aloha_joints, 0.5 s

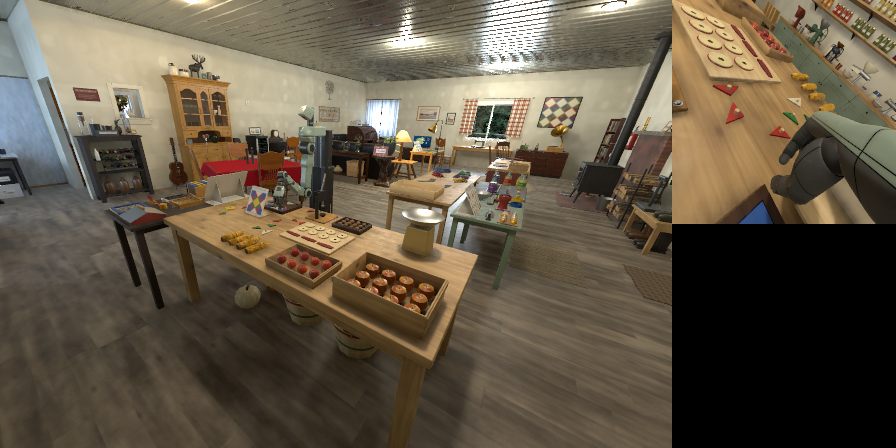R joints -1 0 133 16 -99 -21, 493 75 81, 0 -1 -100, 88 47 -1, 9, tips 19 36 149, 21 77 150, 8 51 88, -13 48 79. Torso joints 598. Base. Camera 1854 1596 756, -76 -53 -38, -59 81 3
[-0.010, 0.005, 2.320, 0.276, -1.736, -0.358, 0.08, 0.019, 0.036, 0.149, 0.021, 0.077, 0.150, 0.008, 0.051, 0.088, -0.013, 0.048, 0.079, 0.598, 0.000, 0.000, 0.000]

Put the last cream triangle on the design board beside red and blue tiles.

[-0.154, 0.243, 2.003, 0.185, -1.623, -0.251, 0.08, 0.019, 0.036, 0.149, 0.020, 0.077, 0.150, 0.007, 0.052, 0.089, -0.013, 0.049, 0.080, 0.598, 0.000, 0.000, 0.000]
